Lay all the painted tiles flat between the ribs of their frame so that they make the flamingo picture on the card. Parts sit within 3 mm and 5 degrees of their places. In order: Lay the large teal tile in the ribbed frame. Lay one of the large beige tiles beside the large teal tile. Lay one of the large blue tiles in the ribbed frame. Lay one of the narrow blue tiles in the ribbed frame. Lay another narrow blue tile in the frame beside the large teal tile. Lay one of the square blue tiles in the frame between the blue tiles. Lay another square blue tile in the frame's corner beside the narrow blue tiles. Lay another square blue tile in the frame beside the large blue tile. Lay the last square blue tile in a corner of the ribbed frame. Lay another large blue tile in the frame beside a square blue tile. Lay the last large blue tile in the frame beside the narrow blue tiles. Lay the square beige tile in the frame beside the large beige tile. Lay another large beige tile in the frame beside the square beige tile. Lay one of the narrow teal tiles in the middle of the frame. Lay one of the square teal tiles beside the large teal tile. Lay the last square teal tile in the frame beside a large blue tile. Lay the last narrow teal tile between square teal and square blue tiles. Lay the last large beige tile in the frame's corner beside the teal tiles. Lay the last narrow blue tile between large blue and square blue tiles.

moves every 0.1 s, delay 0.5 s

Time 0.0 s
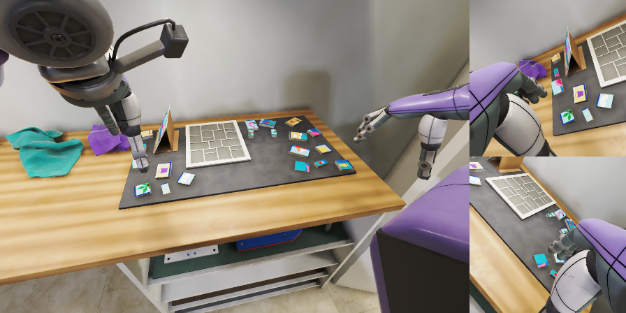C541 R571557325500600500451500587096t515488623i521606624m504606625r487607622e614564266 L459548321500600500549500413096t515512623i521394624m504394625r487393622e408511259 E470540

hold
Rm500498500
Ri498500500m500481499r500489501
Ri496500500m500456485r500458494
Ri495500500m502446462r502437467
Rm502461457r503451448
Ri498500500m502484471r502480459
Rr501497481
Rm500499494r500499493
Rm500500495r500500495
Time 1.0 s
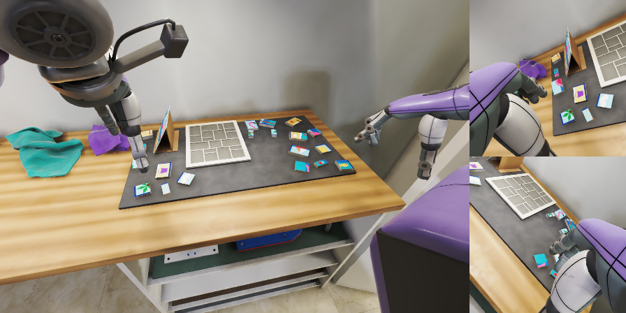C541 R571557325500600500451500587085t515488623i518605624m504570616r487575619e614564266 L459548321500600500549500413096t515512623i521394624m504394625r487393622e408511259 E470540

R500499500 L500502500e501507503
Re501501503 L500505500e500520506
Re501503506 L500509500e500530508
Re501504508 L500513500e501535509
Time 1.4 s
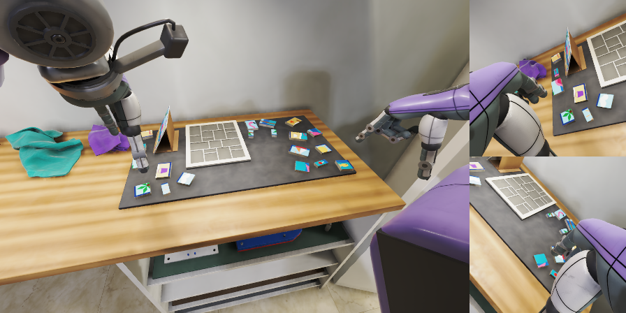C541 R571557325500600500451500587072t515488623i515605624m506544579r490540571e614564266 L459548321500600500549500413096t515512623i521394624m504394625r487393622e408511259 E470540

Re501505510 L500515501e502536509
Re501505511 L500518500e503538509
Re501505511 L500519500e503538509
Re501505511 L500519500e504537509
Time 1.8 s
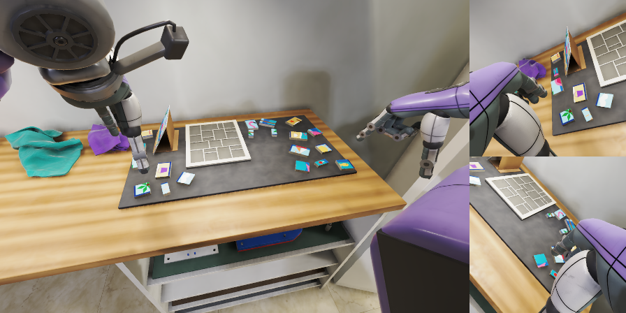C541 R571556325500600500451500587072t515488623i515606624m506544574r490540567e614563266 L460548321500600500549500413096t515512623i521394624m504394625r487393622e408514260 E470540

Re501505511 L500517500e505535508
R500500500e500505511 L500515500e504529507
Re500504509 L500514500e502519504
Re500503506 L501510500e500510502
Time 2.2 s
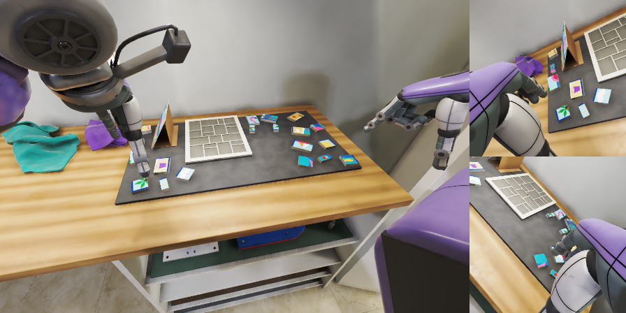C541 R572549323500600500451500587072t515488623i515606624m506544574r490540567e615558268 L460549319500600500549500413096t515512623i521394624m504394625r487393622e409523262 E470540

R500501500 L501505500e501504502
R500501500 Le499501500
L500500500
hold
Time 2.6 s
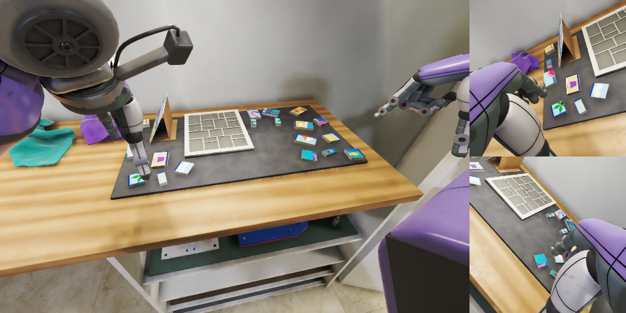C541 R573541322500600500451500587072t515488623i515606624m506544574r490540567e617553272 L461549318500600500549500413096t515512623i521394624m504394625r487393622e412530264 E470540

hold
hold
B500497504
B499493509
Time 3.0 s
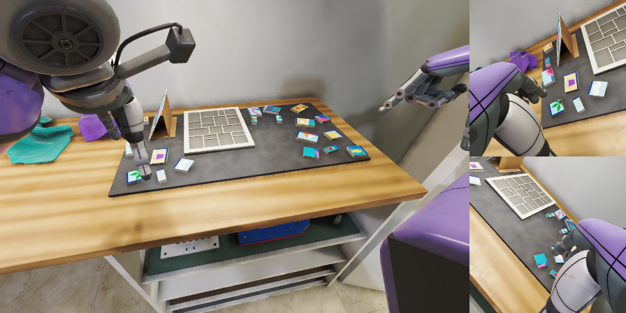C541 R573539321500600500451500587072t515488623i515606624m506544574r490540567e617552273 L461548317500600500549500413096t515512623i521394624m504394625r487393622e412530264 E470540

B499489514
B499485519
B498481524
B498478528
B498475532
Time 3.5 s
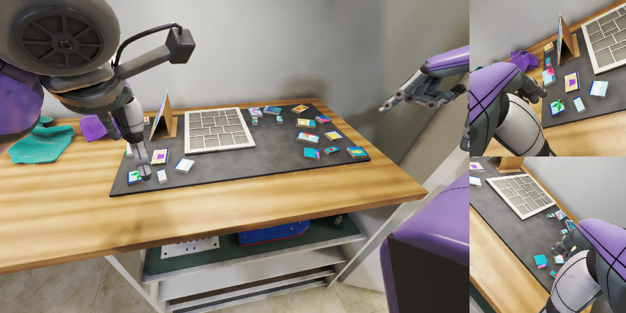C541 R573539321500600500451500587072t515488623i515606624m506544574r490540567e617552273 L461548317500600500549500413096t515512623i521394624m504394625r487393622e412531265 E470540

B498472536
B498469539
B497466542
B497465545
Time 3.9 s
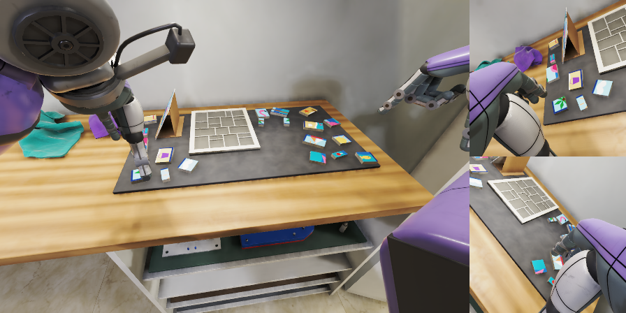C541 R573539321500600500451500587072t515488623i515606624m506544574r490540567e617552273 L461548317500600500549500413096t515512623i521394624m504394625r487393622e412531264 E470540

B498464546
B498462548
B498462548
B497461549
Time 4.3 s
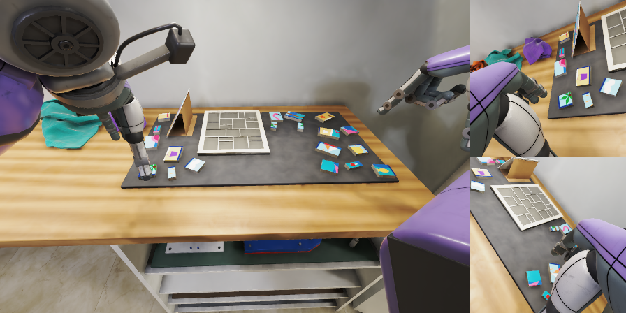C541 R573539321500600500451500587072t515488623i515606624m506544574r490540567e617552273 L461548317500600500549500413096t515512623i521394624m504394625r487393622e412531264 E470540

B497461550
B497462549
B498463548
B498464545
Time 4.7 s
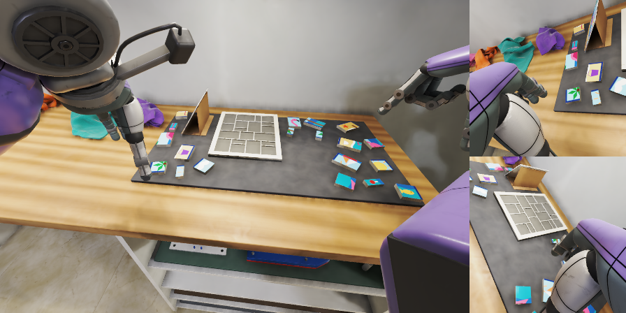C541 R573539321500600500451500587072t515488623i515606624m506544574r490540567e616552270 L461548317500600500549500413096t515512623i521394624m504394625r487393622e411531265 E470540

B498466543
B498468541
B498471538
B498473534
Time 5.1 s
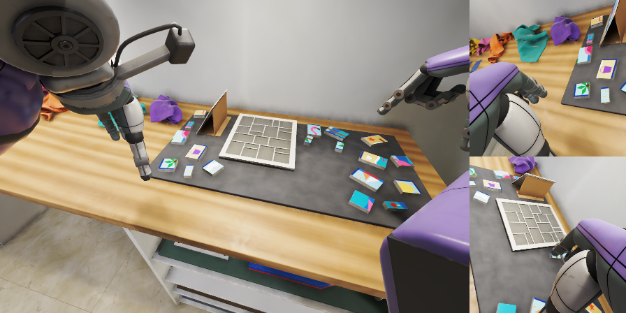C541 R573539321500600500451500587072t515488623i515606624m506544574r490540567e617552273 L461548317500600500549500413096t515512623i521394624m504394625r487393622e412531264 E470540

B498476530
B498480525
B498484521
B499487517
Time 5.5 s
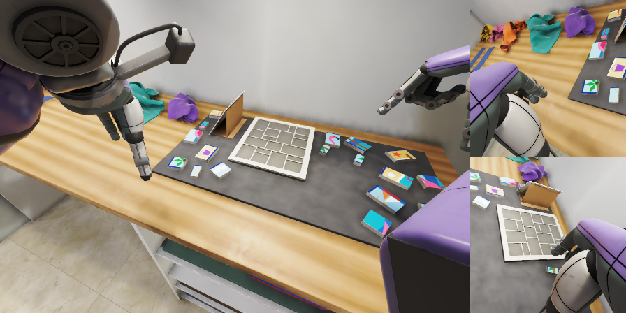C541 R573539321500600500451500587072t515488623i515606624m506544574r490540567e617552273 L461548317500600500549500413096t515512623i521394624m504394625r487393622e412531264 E470540

B499491512
B499495506
hold
hold
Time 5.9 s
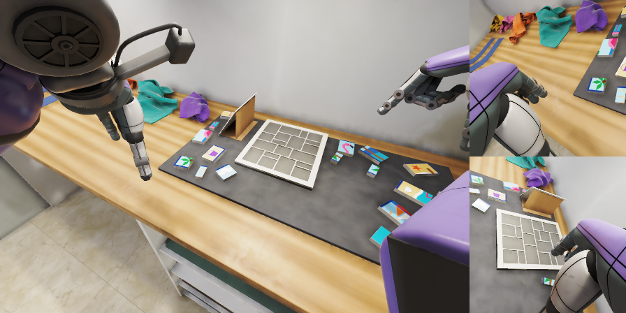C541 R573539321500600500451500587072t515488623i515606624m506544574r490540567e617552273 L461548317500600500549500413096t515512623i521394624m504394625r487393622e412531264 E470540

hold
hold
hold
E493500
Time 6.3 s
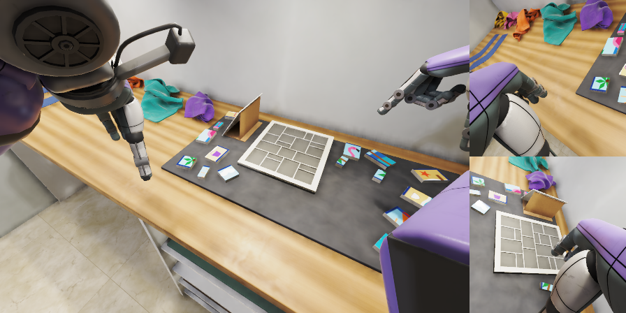C541 R573539321500600500451500587072t515488623i515606624m506544574r490540567e617552273 L461548317500600500549500413096t515512623i521394624m504394625r487393622e412531264 E470540

E471500
E439499
E411499
E399498
E408499
